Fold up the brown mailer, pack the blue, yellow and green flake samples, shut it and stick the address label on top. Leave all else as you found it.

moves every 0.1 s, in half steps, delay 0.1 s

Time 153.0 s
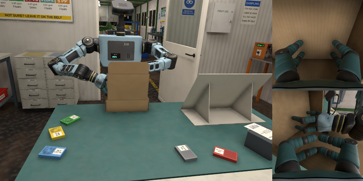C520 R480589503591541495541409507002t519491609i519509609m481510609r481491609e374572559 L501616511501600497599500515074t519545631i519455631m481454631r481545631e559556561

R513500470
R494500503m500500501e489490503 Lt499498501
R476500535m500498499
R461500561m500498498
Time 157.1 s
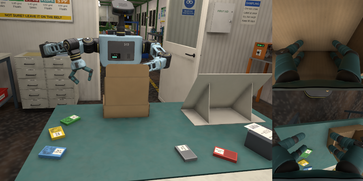C520 R425584518528596495595473514057t519463619i519537619m481537619r481463619e356548572 L500615485504597476599500515073t519545631i519455631m481453631r481545631e547554556

R380504444 L516498419489500500500m500501500
R380504444 L512496438m500501500
R379504445 L504484473500500500500
R379504445 L496468510506500500500
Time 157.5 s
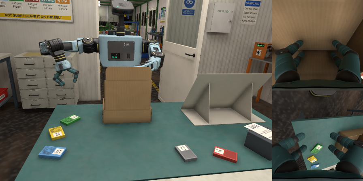C520 R406585509528596496595473514057t519463619i519537619m481537619r481463619e353546577 L502614471504596471599500515074t519545631i519455631m481454631r481545631e536553555

R380504447 L490450538513500501500
R382504445 L488434554514500503500
R382504445e514506469 L490418561517500503500e538462499
R386504447 L491406565517500503500
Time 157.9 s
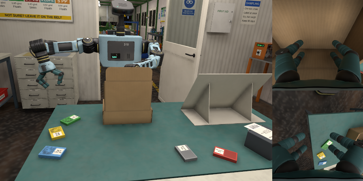C520 R388586500528596496595473514057t519463619i519537619m481537619r481463619e354546576 L500608474504597475599500515074t519545631i519455631m481454631r481545631e537551554

R415504463 L491396568517500503500
L497396571517500503500
L521406584
L552422598
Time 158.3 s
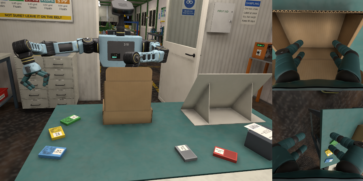C520 R373587493528596496595473514057t519463619i519537619m481537619r481463619e356547571 L499594483502598482599501515074t519545631i519455631m481454631r481545631e544544555

L580432609506500500500
L595438611e624484549
L604440608e620482559
Re503502497 L608440604e611480570
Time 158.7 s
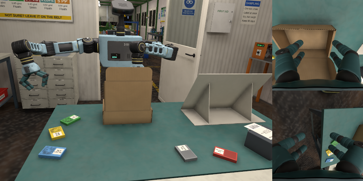C520 R372587493527596495595474514057t519463619i519537619m481537619r481463619e356547571 L508583498502599485599501515074t519545631i519455631m481454631r481545631e561542560

L610442603
L605446598
L579460574
L549478547
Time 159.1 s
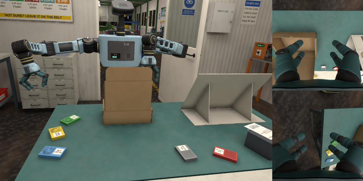C520 R372587493527596495595474514057t519463619i519537619m481537619r481463619e356547571 L524574513501599485599501515074t519545631i519455631m481454631r481545631e578539571

hold
hold
L503498503
hold
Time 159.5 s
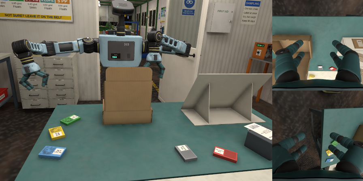C520 R372587493527596495595474514057t519463619i519537619m481537619r481463619e356547571 L529571519502599486599500515074t519545631i519455631m481454631r481545631e583539575

hold
hold
R500496503 L504498504
R499494504 L503498506
hold
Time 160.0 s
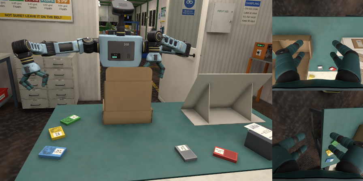C520 R372587493527596495595474514057t519463619i519537619m481537619r481463619e356547571 L530571519502599486599500515074t519545631i519455631m481454631r481545631e583538575

hold
hold
R503498503 L503500503
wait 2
Lt500501500i500499500r500501500
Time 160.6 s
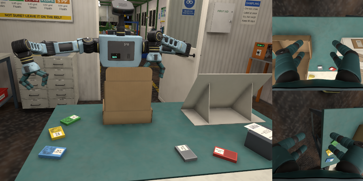C520 R372586493527596495595474514057t519463619i519537619m481537619r481463619e356547571 L530571519502599486599500515074t519545631i519455631m481454631r481545631e583538576

Lt500506501i500494501m500495501r500506501
Lt500513501i500487501m500488501r500513501
Lt500517500i500482500m500483500r500518500
Lt500514499i500484499m500484499r500516499
Lm500490499
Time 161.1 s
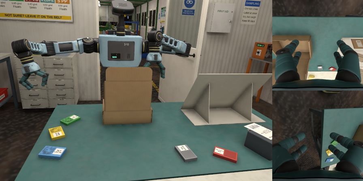C520 R372586493527596495595474514057t519463619i519537619m481537619r481463619e356547571 L530571519502599486599500515104t519561632i519441632m481441632r481559632e583538576

Li500496499
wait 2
Rt500499501i500501501m500501501r500499501
Rt500492506i500508506m500507506r500493506
Rt500482511i500518511m500518511r500482511
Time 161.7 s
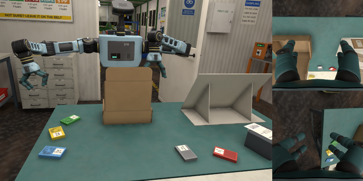C520 R372586493527596495595474514058t519463619i519537619m481537619r481463619e356547571 L530571519502599486599500515111t519566631i519434631m481434631r481566631e583538576

Rt500476510i500521511m500521511r500479511
Rt500480506i500518507m500518507r500482507
Ri500514502m500514502r500486502
hold
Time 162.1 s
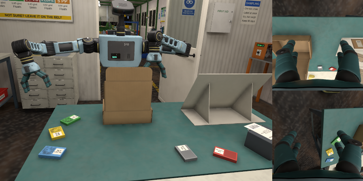C520 R372586493527596495595474514107t519436631i519560631m481560631r481440631e356547571 L530571519502599486599500515111t519566631i519434631m481434631r481566631e583538576

Rt500499500
hold
B500499503
B502495511
B505489523
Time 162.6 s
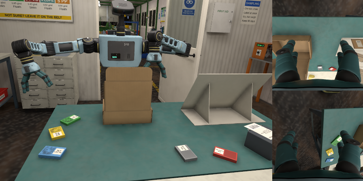C520 R372586493527596495595474514111t519434631i519566631m481566631r481434631e356547571 L530571519502599486599500515111t519566631i519434631m481434631r481566631e583538576

B507482537
B510477549
B512472559
B515468568
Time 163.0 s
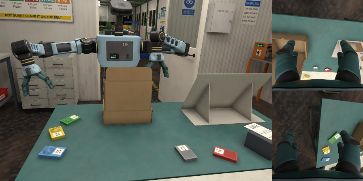C520 R380586480527596498594474523111t519434631i519566631m481566631r481434631e356547556 L535571521503599487597500525111t519566631i519434631m481434631r481566631e582539583

B516465575
B517464579
B517463580
B517463579
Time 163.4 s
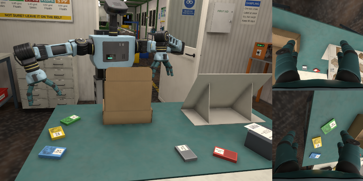C520 R397586458527596503588474540111t519434631i519566631m481566631r481434631e362547525 L542571527506599487591500542111t519566631i519434631m481434631r481566631e577538598

B516465576
B515468570
B513471562
B511475552
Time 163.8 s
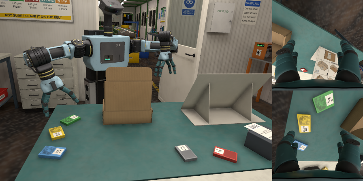C520 R427587434526596510575474560111t519434631i519566631m481566631r481434631e374547494 L551571536508599489578500563111t519566631i519434631m481434631r481566631e569538612

B508481540
B505487527
B502494514
hold
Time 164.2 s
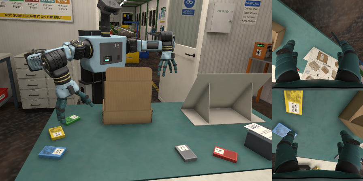C520 R444587425524596513568474569111t519434631i519566631m481566631r481434631e384547478 L554571541510599490570500572111t519566631i519434631m481434631r481566631e563539619

hold
hold
hold
R493504493501516501500t500502500i500497500m500497500r500503500
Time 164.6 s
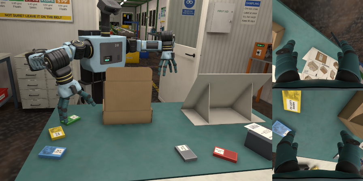C520 R445586425524596513567474569111t519434631i519566631m481566631r481434631e385547477 L555571542510599490569500572111t519566631i519434631m481434631r481566631e563538620

R487506487503532503500t500512500i500487500m500487500r500513500
R483510486503546506500t500512500r500513500
R482510484504552507500t500511500i500488500m500488500r500512500
R482510484504554507500t500511500i500489500m500489500r500511500
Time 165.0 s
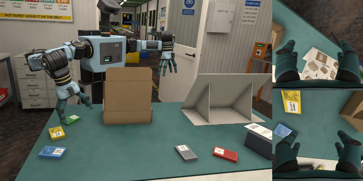C520 R444587423525596511575474560096t519444631i519557631m481556631r481444631e384547478 L555571542510599490569500572111t519566631i519434631m481434631r481566631e563538619

R485510484506554506500i500486501m500486501r500514501
R486508486506554506500t500503500i500496500m500496500r500504500
R486508486504554507500t500507500i500488500m500488500r500512500
R485508487504554507500t500520498i500472496m500472496r500528496
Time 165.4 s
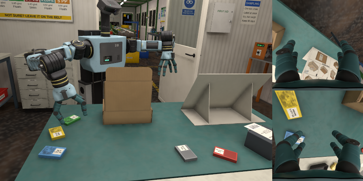C520 R442589421524597507589475539074t519454631i519545632m481545632r481455632e383547478 L555571542510599490569500572111t519566631i519434631m481434631r481566631e563538619

R485508487504554507500t500500499i500502500m500502500r500498500
R486508489504554507500t500493500i500510500m500510500r500490500
R486508486504554507500
R487508487504554507500t500496500
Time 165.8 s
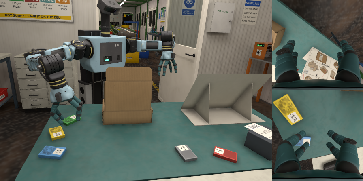C520 R439591418521598503597479508062t519459631i519537632m481537632r481463632e383547478 L555571542510599490569500572111t519566631i519434631m481434631r481566631e563538619

R487508487506554506500
R487508487506554506500
R487508487504554507500
R486508486504554507500
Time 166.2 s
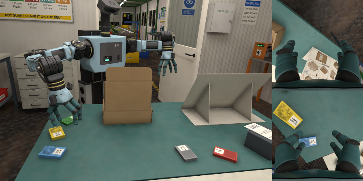C520 R437592415518598500596482479073t519455631i519545631m481545631r481455631e383547478 L555571542510599490569500572111t519566631i519434631m481434631r481566631e563538619

R486508486504552507500
R485508487503552506500
R485508487503554506500
R486508489504554507500
